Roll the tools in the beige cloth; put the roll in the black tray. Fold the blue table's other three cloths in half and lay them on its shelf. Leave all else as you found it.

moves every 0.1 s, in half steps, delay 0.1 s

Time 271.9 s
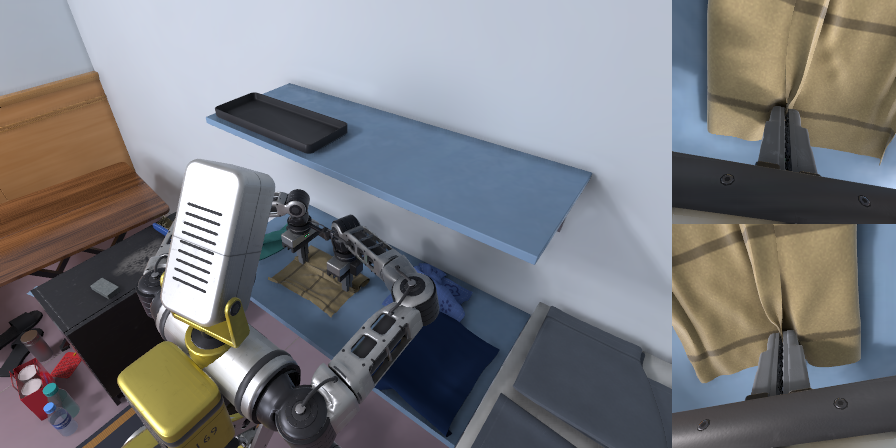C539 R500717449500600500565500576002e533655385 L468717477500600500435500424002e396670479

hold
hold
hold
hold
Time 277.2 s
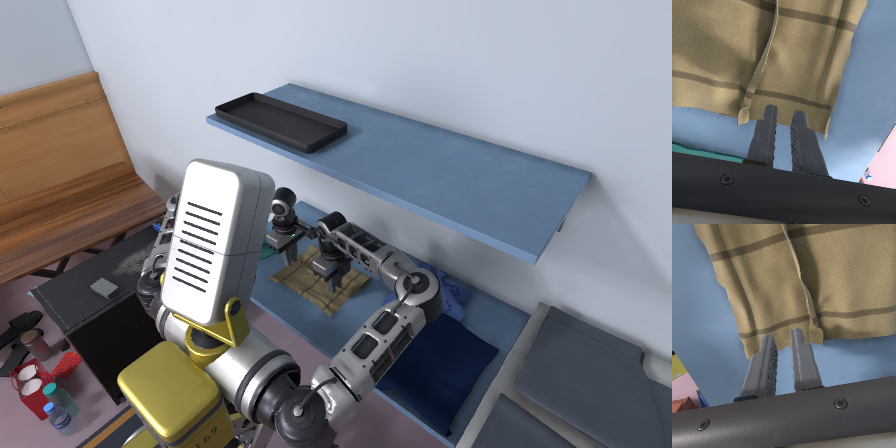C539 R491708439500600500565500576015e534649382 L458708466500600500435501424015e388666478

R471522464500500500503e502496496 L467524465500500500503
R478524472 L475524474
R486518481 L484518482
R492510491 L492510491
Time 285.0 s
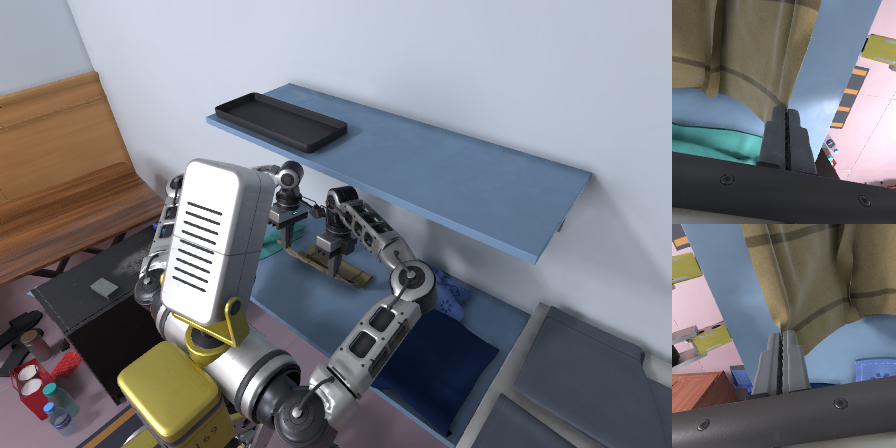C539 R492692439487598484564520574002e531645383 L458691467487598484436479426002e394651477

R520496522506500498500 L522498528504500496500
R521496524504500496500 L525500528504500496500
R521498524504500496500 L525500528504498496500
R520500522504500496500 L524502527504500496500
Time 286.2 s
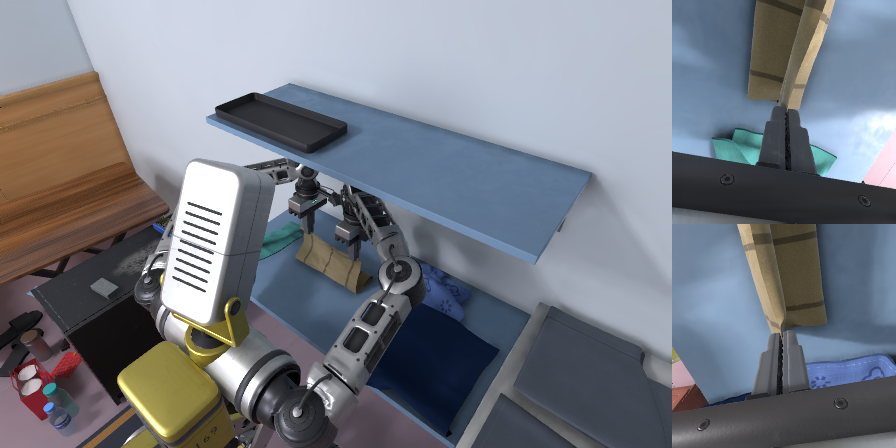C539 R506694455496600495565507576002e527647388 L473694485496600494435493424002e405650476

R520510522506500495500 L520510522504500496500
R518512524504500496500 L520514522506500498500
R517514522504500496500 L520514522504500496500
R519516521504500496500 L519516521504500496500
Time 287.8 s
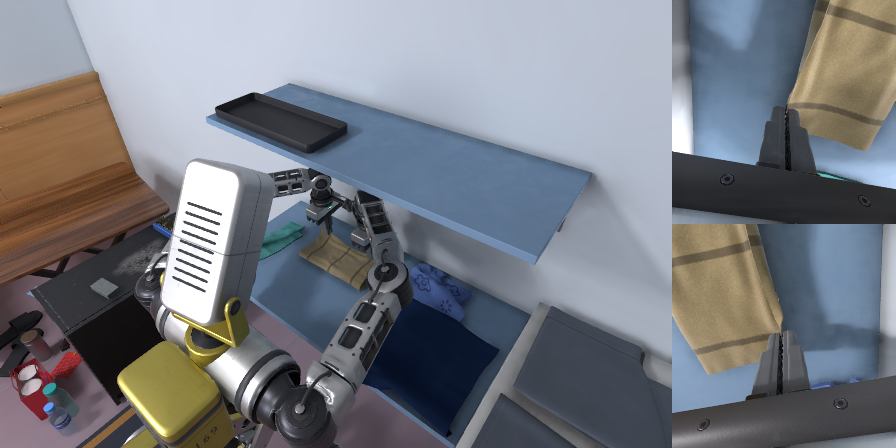C539 R520708471508599509565488575002e522655394 L487708500508599509435512425002e413657476

R505510506503500497500 L505508506
R501508504 L503506503501500499500
R501504501 L501504501
hold
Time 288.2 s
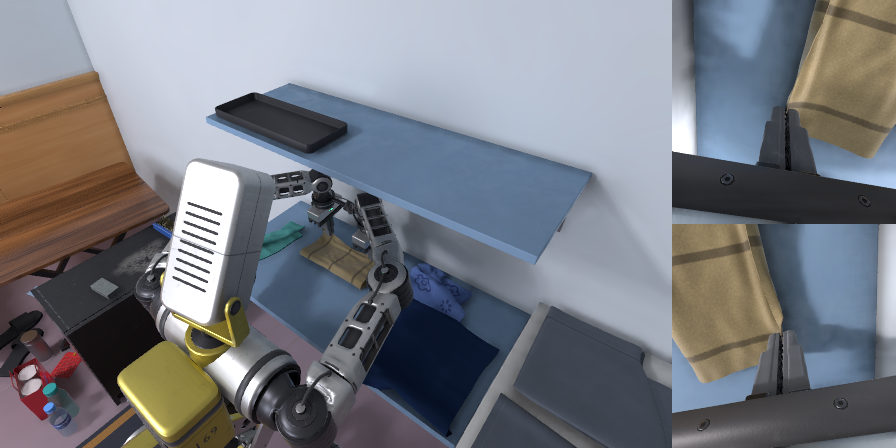C539 R520710472509599511564486575002e522656394 L488710501509599510435514425002e414658476

hold
hold
hold
hold
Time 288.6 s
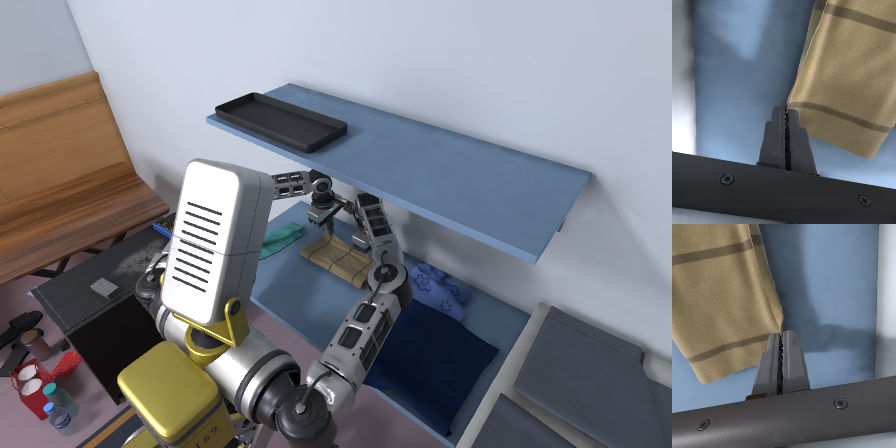C539 R521710472509599511564486575002e522656394 L488710502509599510435514425002e414658476

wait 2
R501502501 L501500501
R503504503 L504504504
R505508506 L507508505
R507510507 L507510507501498499500
R505512506 L507512507
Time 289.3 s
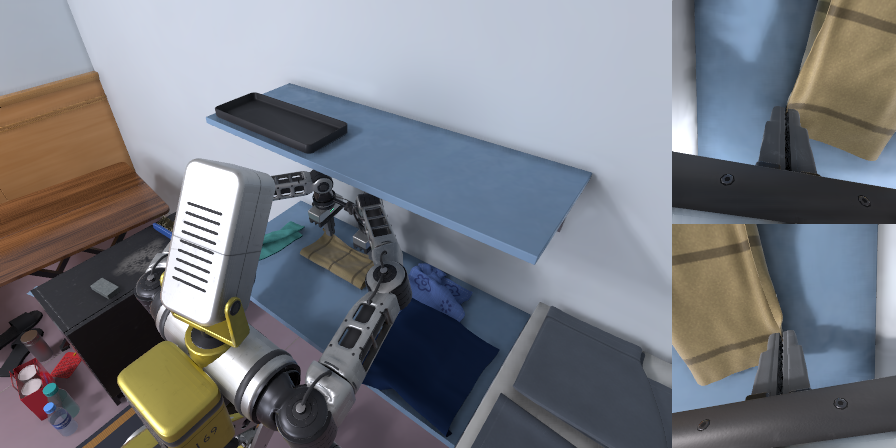C539 R521711473509599511564486575002e521657395 L489711502509599510435513425002e415659476

R505512506501502501500 L505512506
R504512504 L503512503
R501514501500500500500 L501512501
R500514500 L500514500
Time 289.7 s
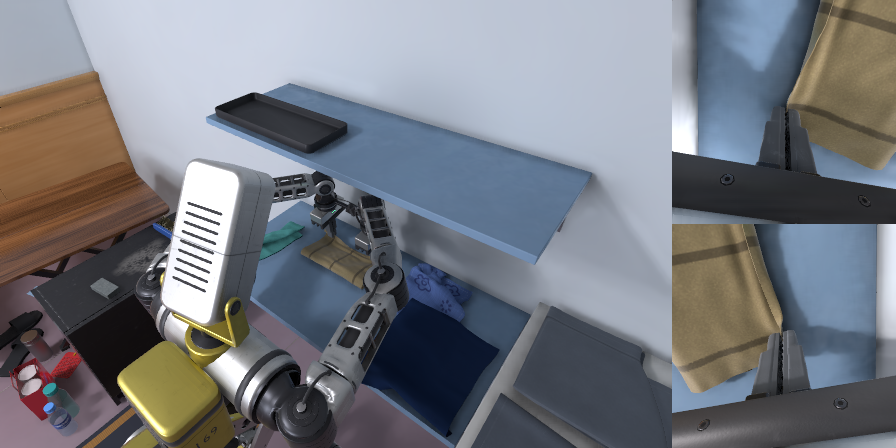C539 R522713474508599511565486575002e520659396 L490713503509599511436514424002e416660476

R500514500 L500516500
R501512501 L500512500
R501508501 L501506501
R500504500 L501504501
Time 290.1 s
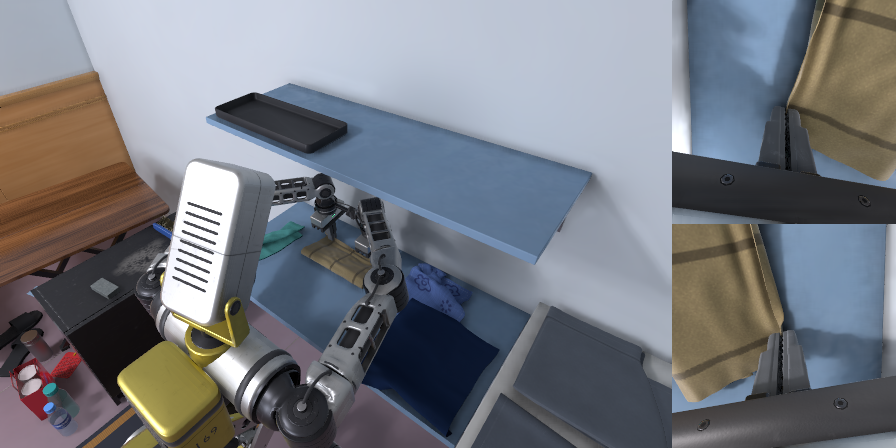C539 R522716474509599511565486575002e520660396 L490717503509599511436514425002e416662476

hold
hold
hold
hold
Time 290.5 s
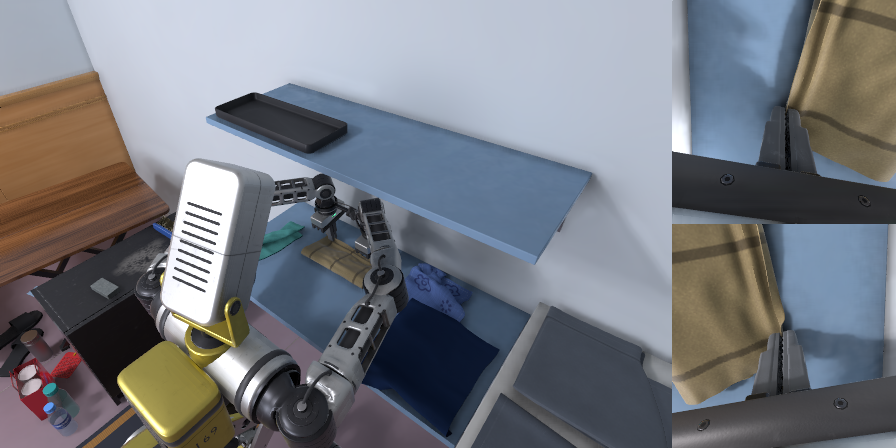C539 R522717474509599511565486575002e520660396 L490717504509599511436514425002e416662476

R503498503500500500510 L501500501500502500510
R505496506500500500514 L502498506499502501514
R502492506 L504492504
R503486503499500501504 L501484501499500501504
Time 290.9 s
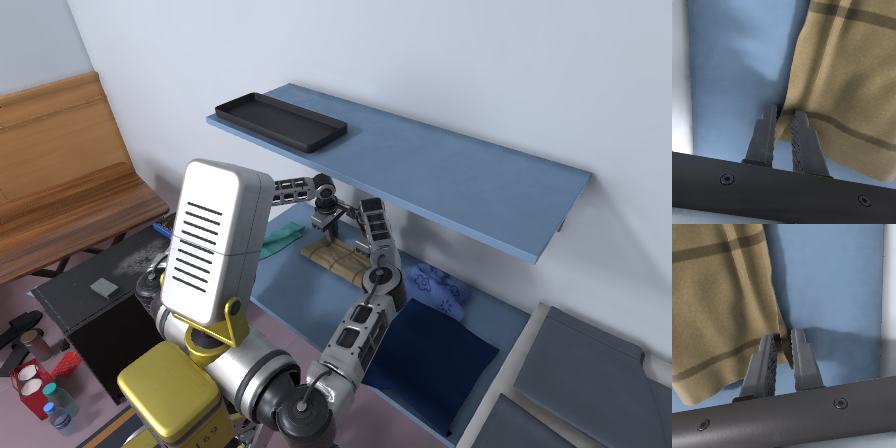C539 R523716475509599511565486575016e519661397 L490717504509599510435514425016e417662476

R501480501 L501480501
R500482500499500501500 L501482501499500501500
R500488500 L500488500
hold
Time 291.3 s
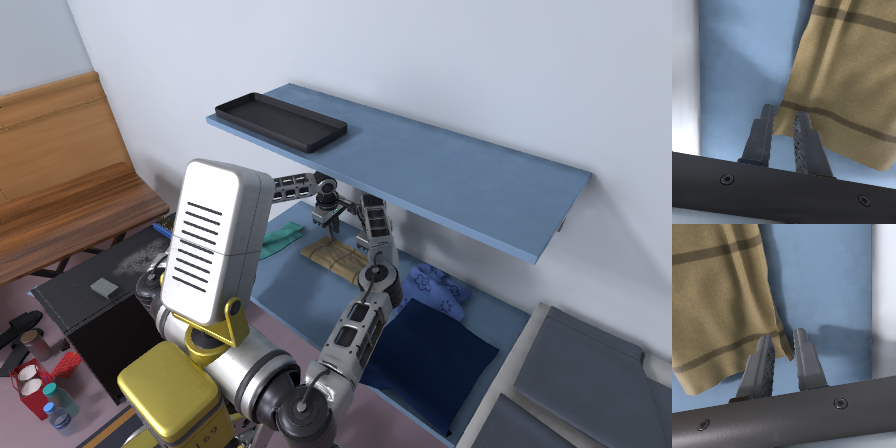C539 R523713475508599510565487575020e517659398 L491713504508599509435512425020e418660475

hold
hold
R493492495499500501514 L495492494500500503514
R488484489496500501528 L490484485498500504528
R481478482494500502500 L486478478496500504500
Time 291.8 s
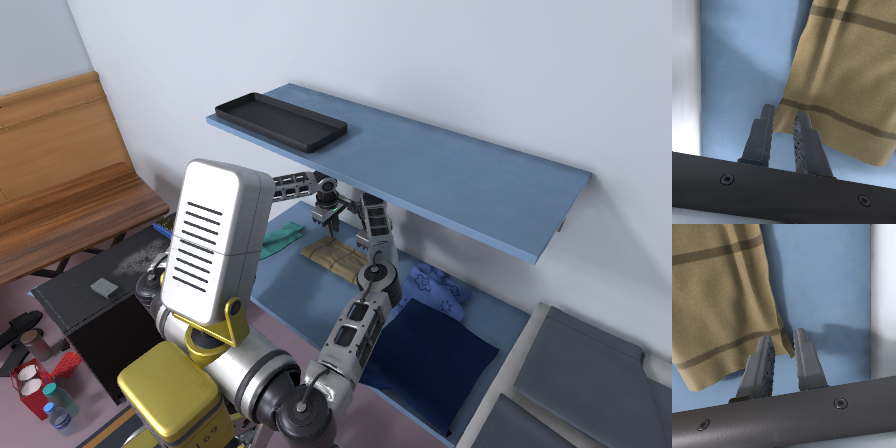C539 R522712475507599509565488575024e517659398 L490712504507599509435511425028e418660475

R476478479494500505509 L483478472494500505509
R474486477494500505500 L481484469494498505500
R474496477494500505508 L478494469496498504508
R473500476494500505500 L478500469496500504500e477494504
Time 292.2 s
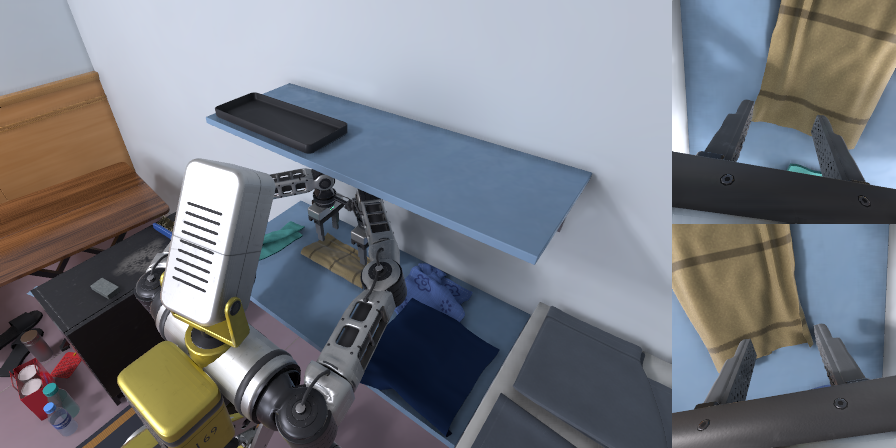C539 R518708470505600505565493576057e519656396 L486708498504600505435506424057e415658476

R472500474494500505508 L477502467493500504508e479490503
R475500474496500504500 L477500467493500504500e479494503
R476502479497500503505 L478502472496500504505e481500503
R481502482497500503500 L484502476e484504503
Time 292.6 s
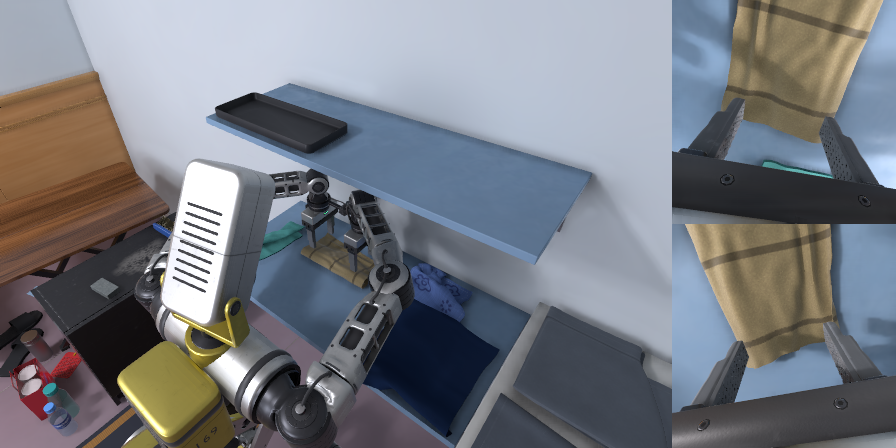C539 R512708465501600501565499576073e523655393 L481708491501600501435501424073e410656477

R484506485 L488506481499500501500e489502502
R489510491 L492512488e491504502
R492516494 L493514493
L497510497
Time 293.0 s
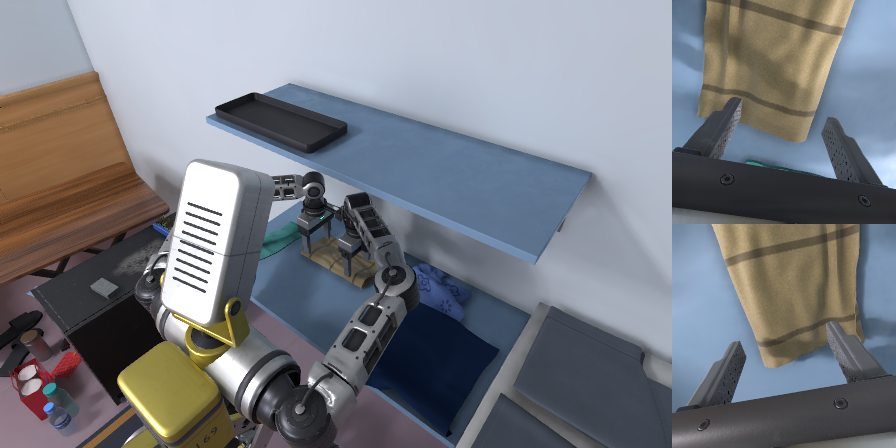C539 R508709462500600500565500576078e525655392 L478709487500600500435500424078e407657477

hold
L501500499
hold
L500500500
R500502500 L500502500
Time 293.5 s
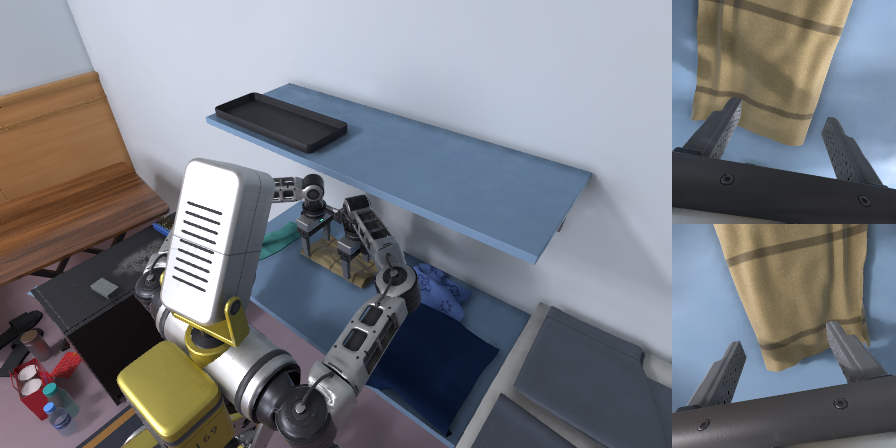C539 R508710461500600500565500576078e526655392 L478710486500600500435500424078e407658477

R500506500 L500506500
R500510500 L500508500
R500510500 L500510500
R500510500 L500512500
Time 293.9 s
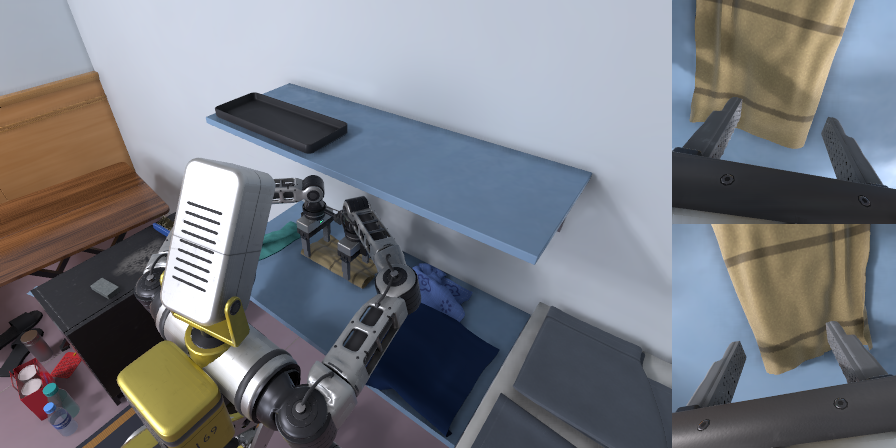C539 R508712461500600500565500576078e526656392 L478711486500600500435500424078e407658478

R500512500 L500512500
R500512500 L500510500
R500510500 L500510500
R501510501 L500512500500502500500
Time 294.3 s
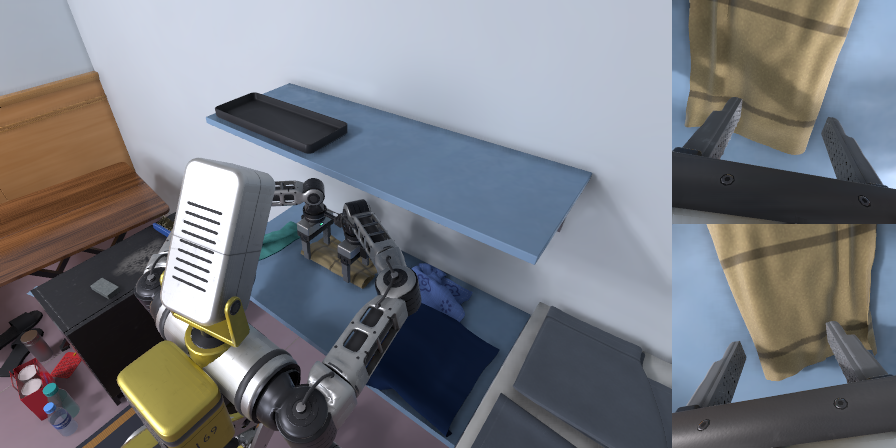C539 R508714461500600500565500576078e526657392 L478714486500600500435500424078e407659478

R501512501 L500512500
R499512501 L500510500
R499510501 L500510500
R500508500 L500510500
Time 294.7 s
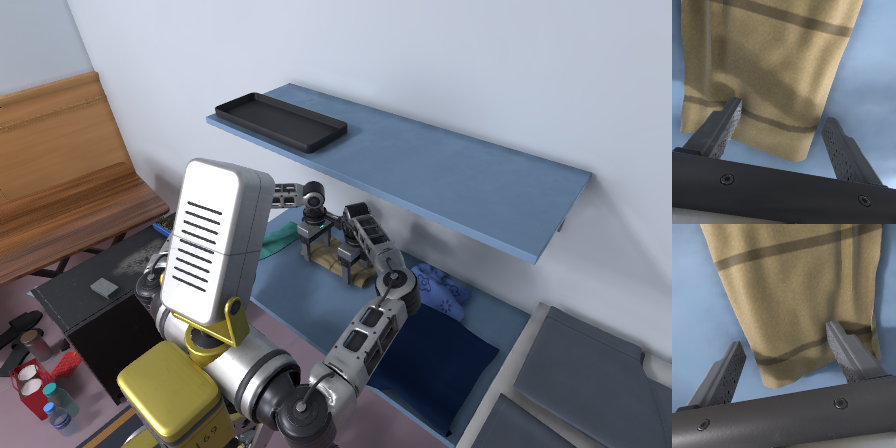C539 R508717462500600500565500576078e526658392 L478716486500600500434500425078e407661478

R500506500 L500506500
R500504500 L500502500
hold
hold
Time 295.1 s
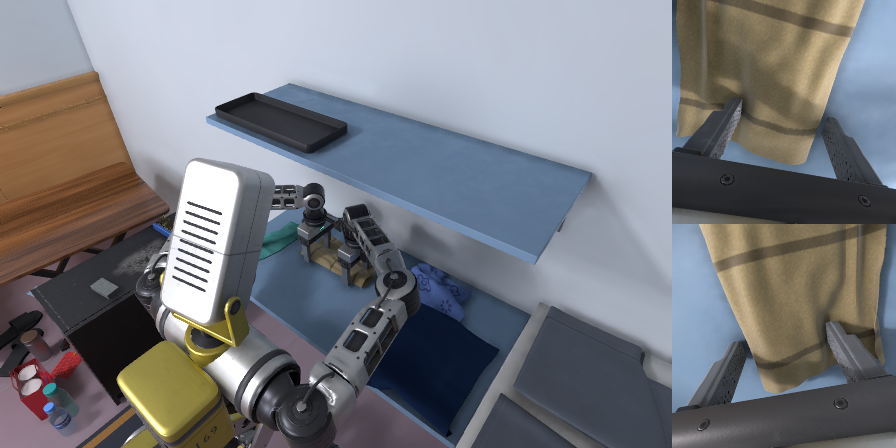C539 R508718462500600500565500576078e526659392 L478718486500600500434500424078e407661478

hold
R500500500500500500497 L500500500500500500497
hold
R500500500500500500497 L500500500500500500497
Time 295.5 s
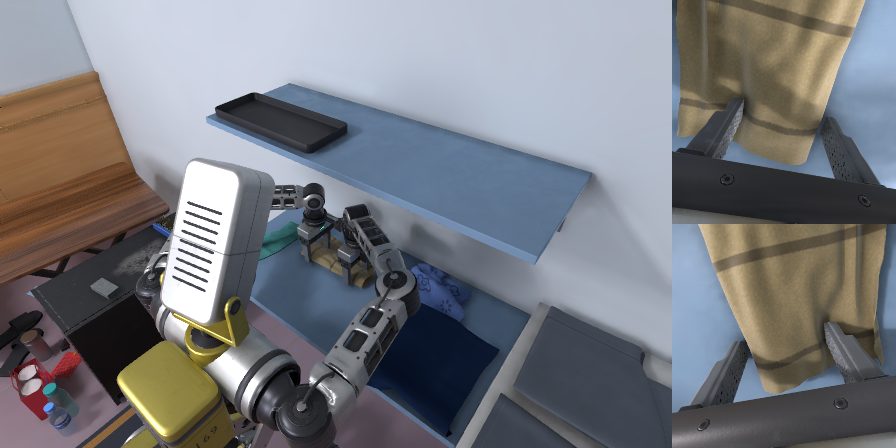C539 R508718462500600500565500576075e526659392 L478718486500600500434500424075e407661478

hold
R500500500500500500497 L500500500500500500497
hold
R500500500500500500497 L500500500500500500497
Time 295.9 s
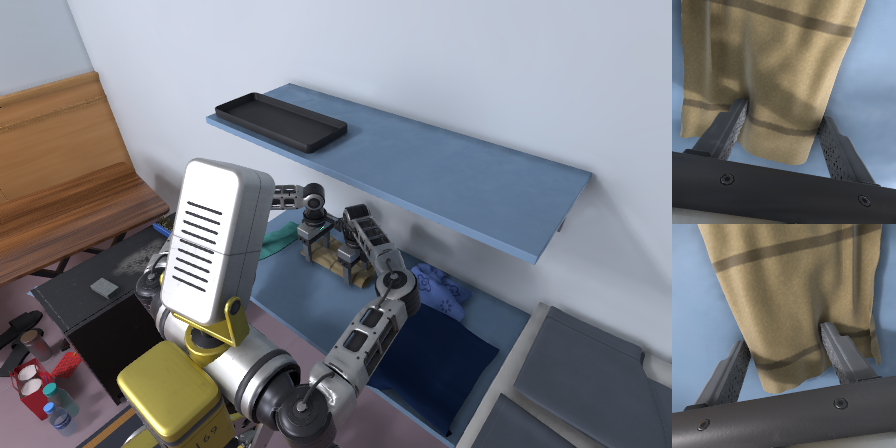C539 R508718462500600500565500576069e526659392 L478718486500600500434500424069e407661478

hold
R500500500500500500497 L500500500500500500497
hold
R500500500500500500497 L500500500500500500497
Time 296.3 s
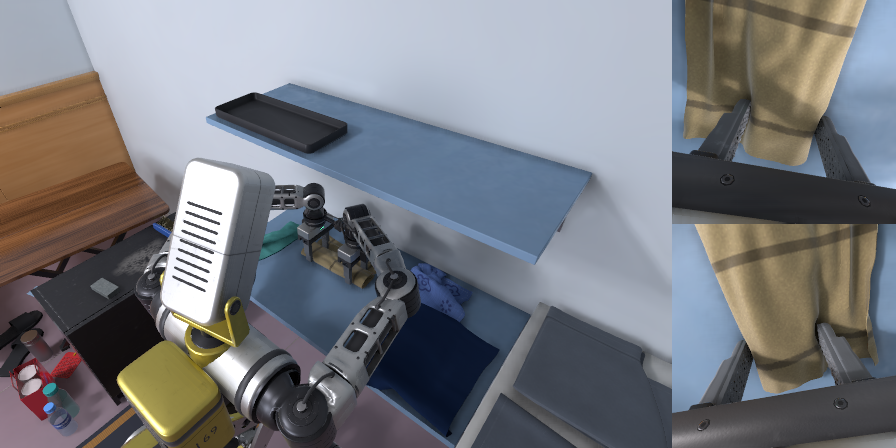C539 R508718462500600500565500576063e526659392 L478718486500600500434500424063e407661478

hold
R501500499500500500497 L500500500500500500497
hold
R500500500500500500497 L500500500500500500497
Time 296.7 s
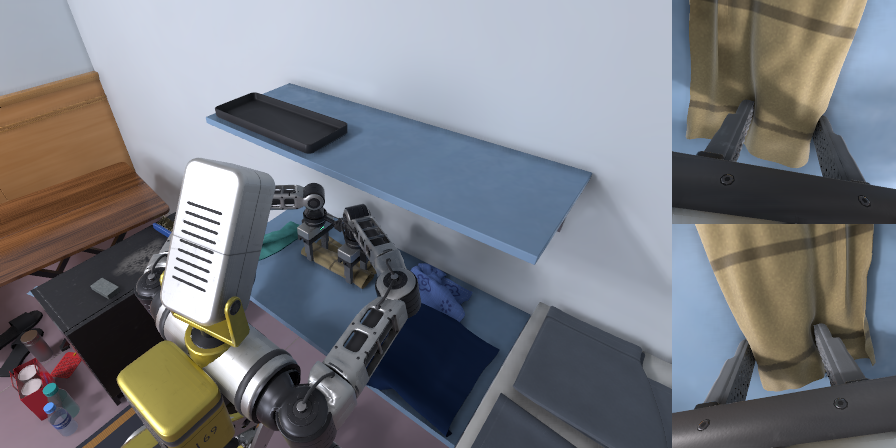C539 R508718462500600500565500576057e526659392 L478718486500600500434500424057e407661478

hold
hold
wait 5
R500500500500500500497 L500500500500500500497
R500500500500500500496 L500500500500500500496
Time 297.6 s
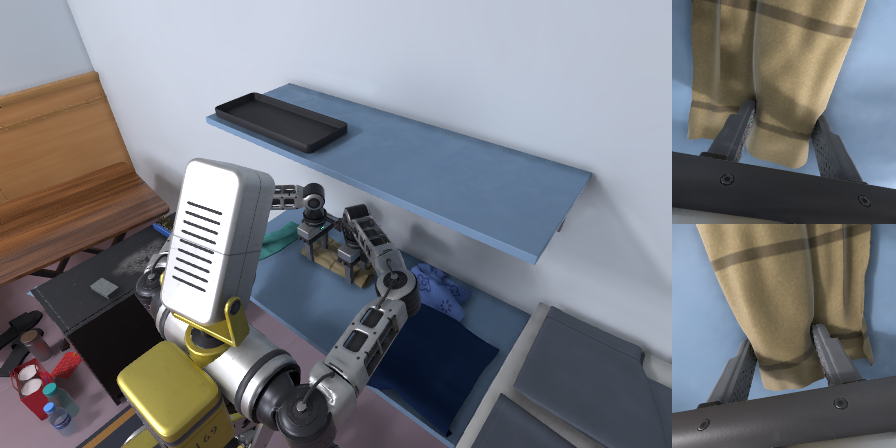C539 R508718462500600500565500576054e526659392 L478718486500600500434500424054e407661478

R500500500500500500497
L500500500500500500497
R500500500500500500497
L500500500500500500497
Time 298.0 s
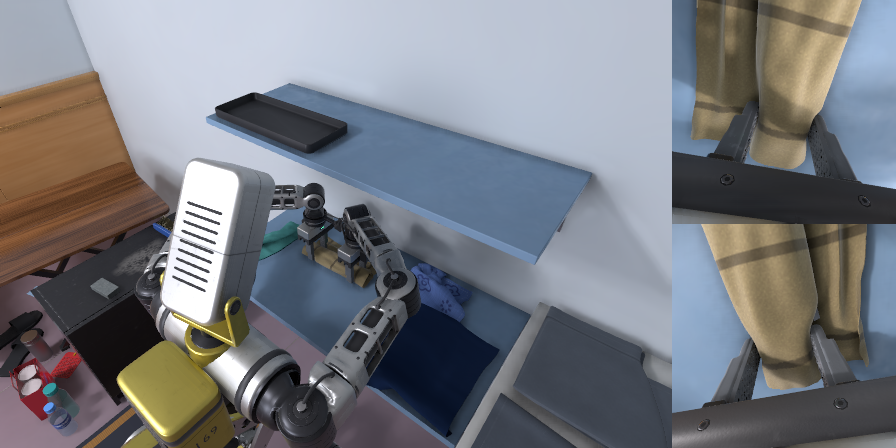C539 R508718462500600500565500576048e526659392 L478718486500600500434500424048e407661478

R500500500500500500497
L500500500500500500497
R500500500500500500497
L500500500500500500497
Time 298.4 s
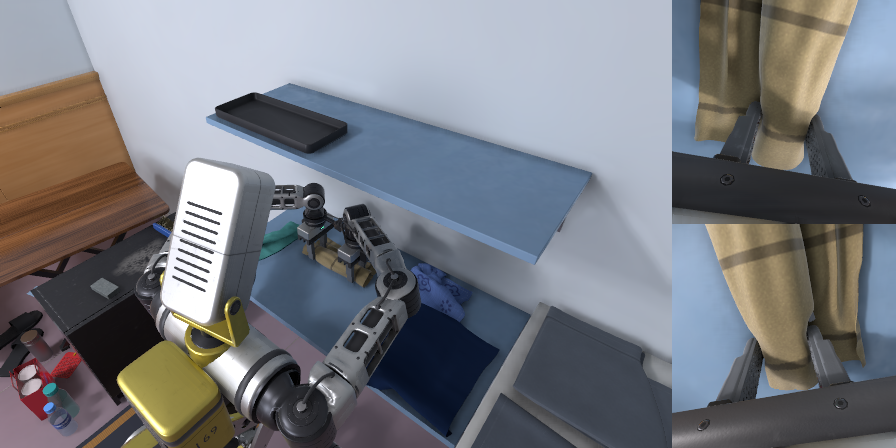C539 R508718462500600500565500576043e526659392 L478718486500600500434500424042e407661478

R500500500500500500497
L500500500500500500497
hold
hold
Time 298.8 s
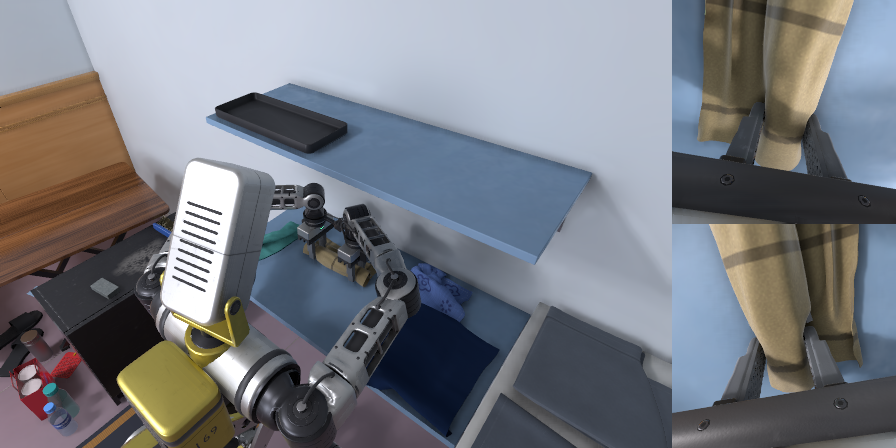C539 R508718462500600500565500576037e526659392 L478718486500600500435500424036e407661478

hold
hold
hold
L500500500500500500503
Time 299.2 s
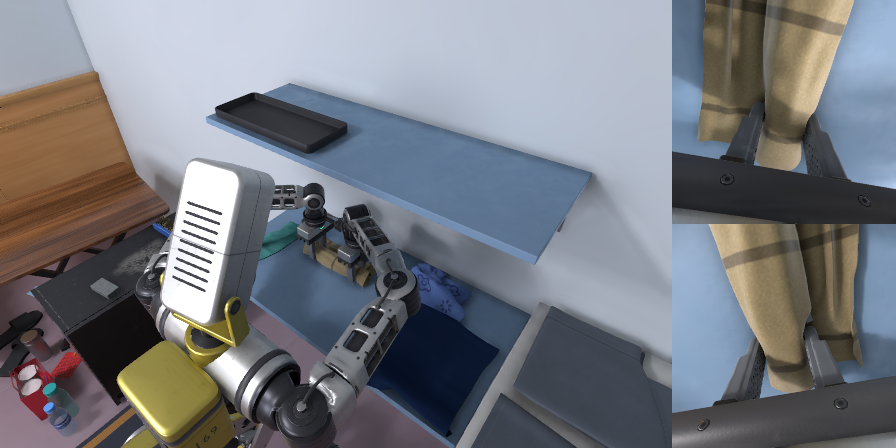C539 R508718462500600500565500576037e526659392 L478718486500600500435500424036e407661478

hold
hold
L500500500500500500497
hold
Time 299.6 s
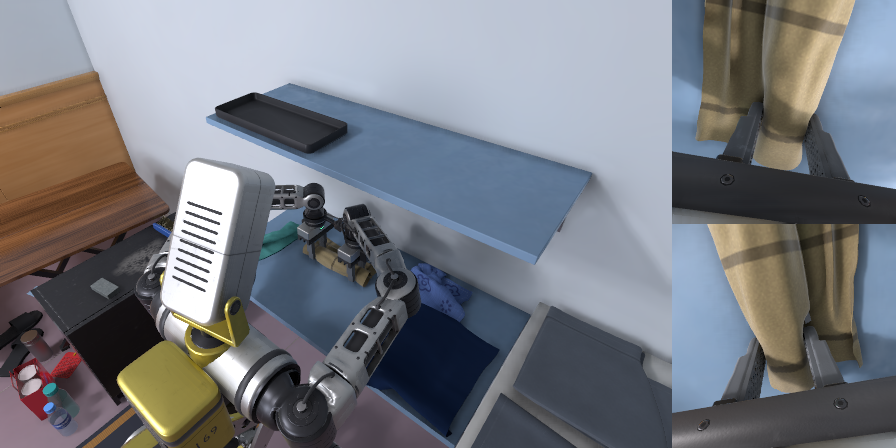C539 R508718462500600500565500576037e526659392 L478718486500600500435500424039e407661478

hold
hold
hold
hold
hold
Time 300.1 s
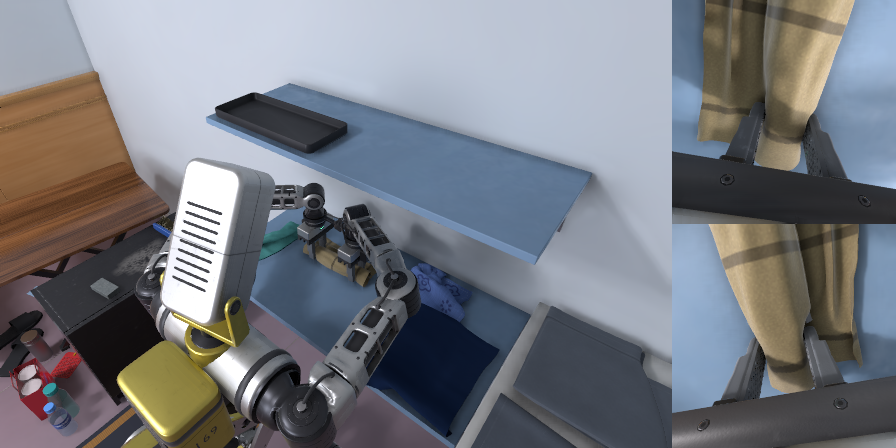C539 R508718462500600500565500576037e526659392 L478718486500600500435500424036e407661478

L500500500500500500503
hold
L500500500500500500497
hold
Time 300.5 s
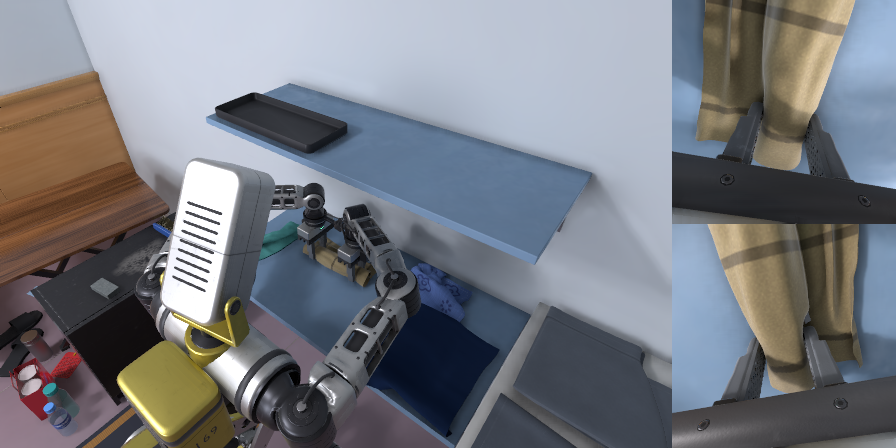C539 R508718462500600500565500576037e526659392 L478718486500600500435500424039e407661478

hold
hold
R501498501500500500521 L500500500500500500519
R501496501501500501500 L501498501499500499500
R496496504504500504500 L504498499496500496500
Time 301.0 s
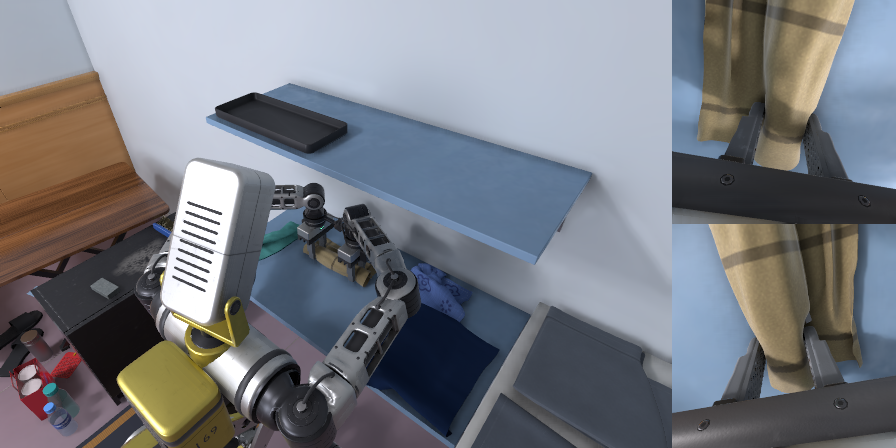C539 R508718462500600500565500576044e526659392 L478718486500600500435500424051e407661478

R493498507507500507500 L507500493493500493500
R491502508507500507500 L509500492492500491500
R491502508507500507500 L507500493493500493500
R494502505505500506500 L504502496496498496497
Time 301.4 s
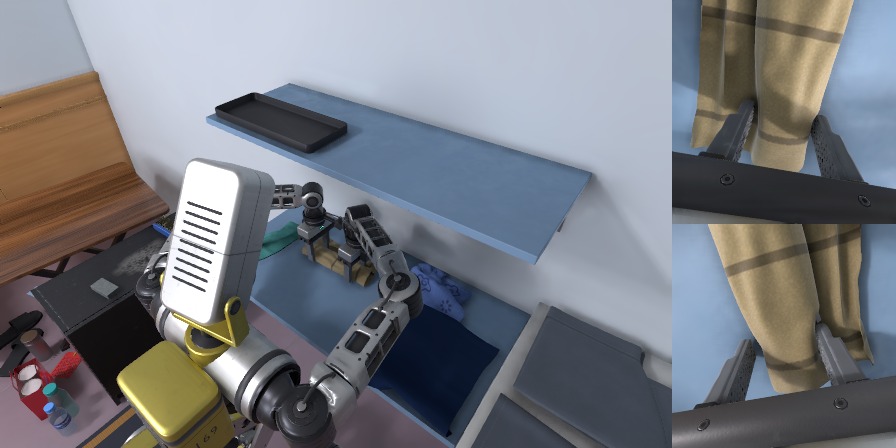C539 R507717463496600504565500576058e527659391 L480717485505600496435500424056e406662478

R497502503 L501502499499500499508
hold
hold
hold
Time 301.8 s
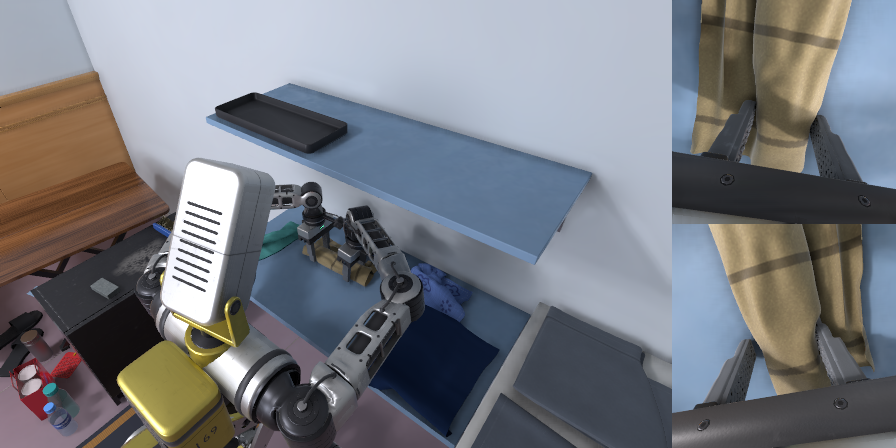C539 R506717464493600506565500576058e528660391 L480718485507600494435500424054e405663478

hold
hold
hold
hold
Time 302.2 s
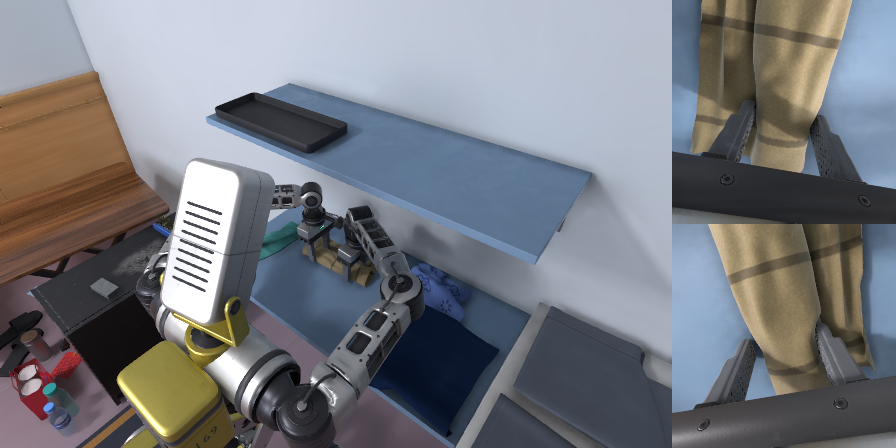C539 R506718464493600506565500576058e528660391 L480718485507600494435500424054e405663478

hold
hold
hold
hold
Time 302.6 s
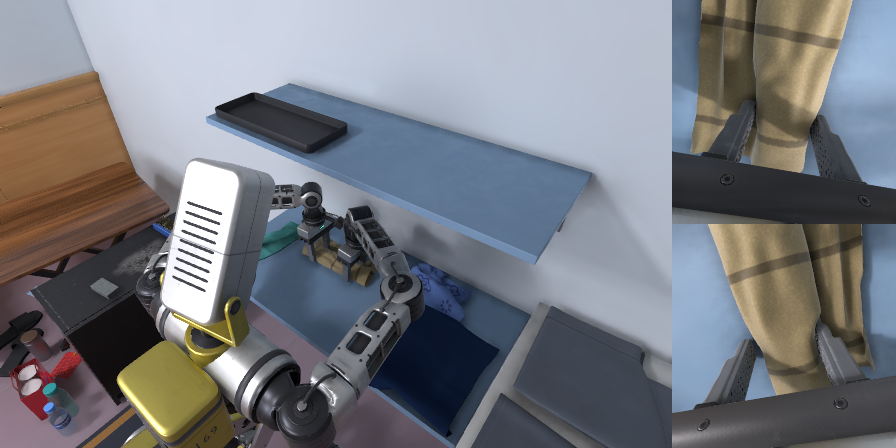C539 R506717464493600506565500576058e528660391 L480718485507600494435500424054e405663478

hold
R501496499
R501492499
R501488499
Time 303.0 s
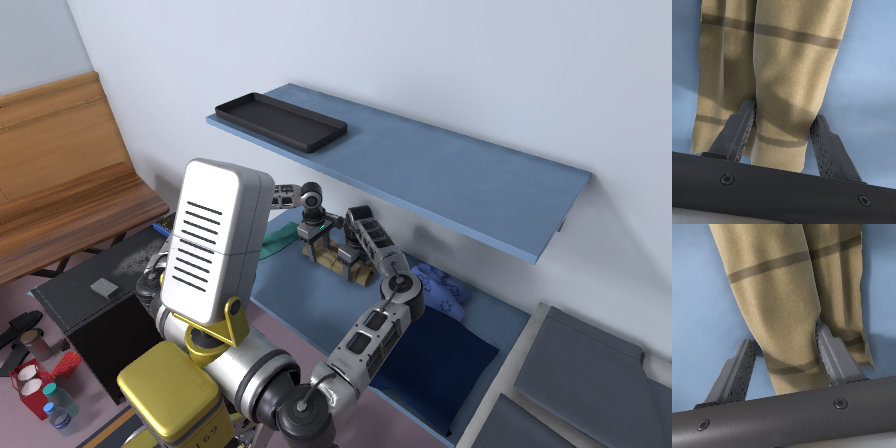C539 R506717464493600506565500576058e528660391 L480718485507600494435500424054e405663478

R501488499500500500509
R503490503
R504494507503500503507
R501498510
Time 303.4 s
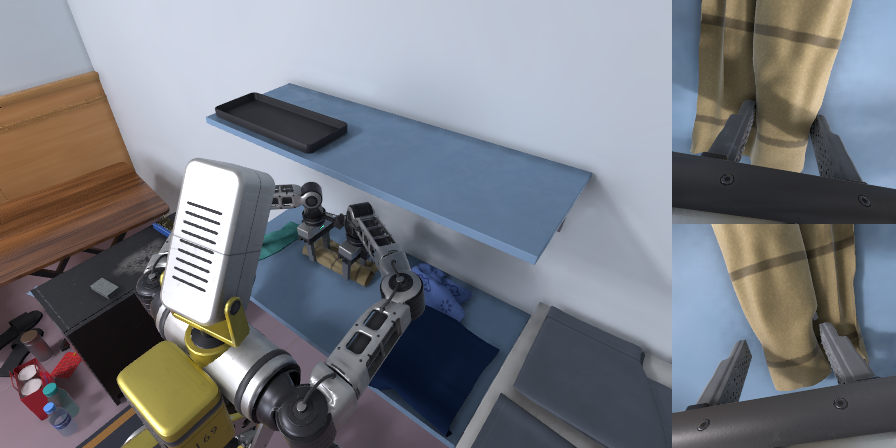C539 R506715464493600506565500576074e528659390 L480718485507600494435500424054e405663478

R499502508503500503500
R497504508
R495506507
R496510504
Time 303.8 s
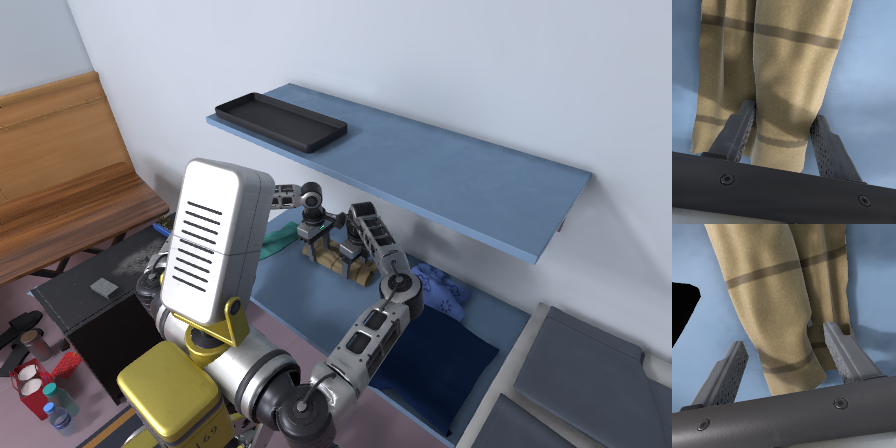C539 R506715466491599508565500576074e528659391 L480718485507600494435500424054e405663478

R500512500
R501510499
R500508500
hold
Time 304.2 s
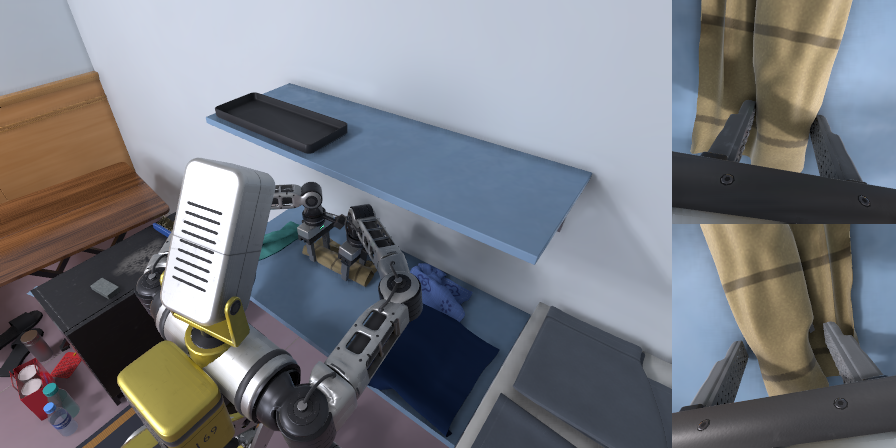C539 R506717466491599508565500576074e527661391 L480718485507600494435500424054e405663478

hold
hold
R500500500500500500497 L500500500500500500497
R499500499 L500500500500500500508
R497500497500500500497 L500500500500500500497
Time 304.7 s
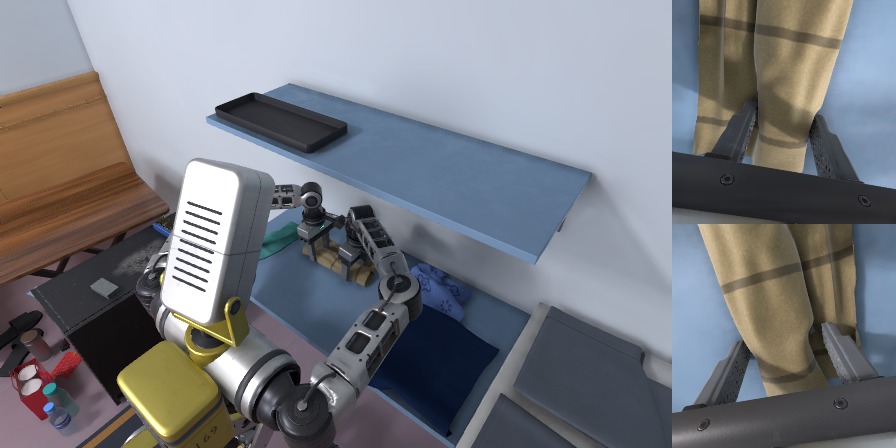C539 R506718466491599508565500576071e527661391 L480718485507600494435500424051e405663478

R497498497
R495498497500500500497
R495500497 L500500500500500500497
R497500497500500500497
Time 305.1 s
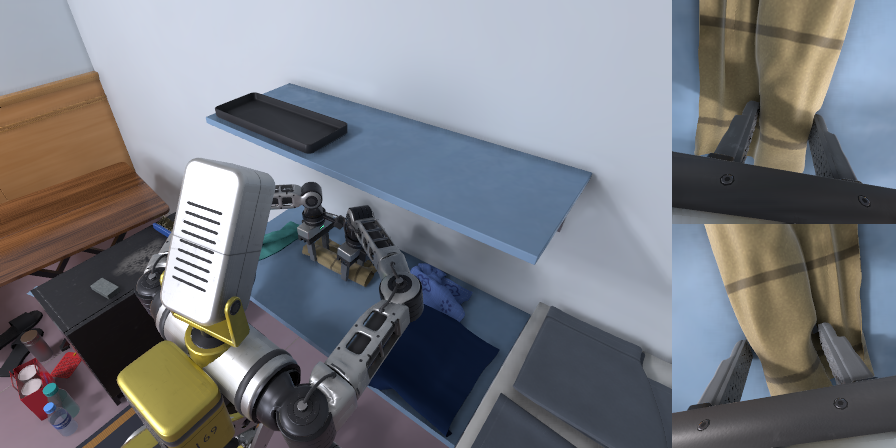C539 R505717465491599508565500576065e528661391 L480718485507600494435500424045e405663478

R497500497 L500500500500500500497
R499500499500500500497
hold
R500500500500500500497 L500500500500500500497
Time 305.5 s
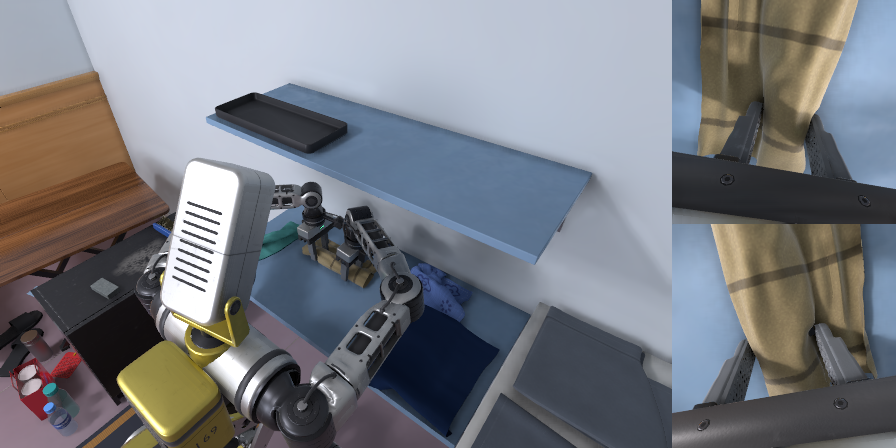C539 R504718465491599508565500576059e528661391 L480718485507600494435500424042e405663478

hold
R499500499500500500497 L500500500500500500497
hold
R500500500500500500497 L500500500500500500497
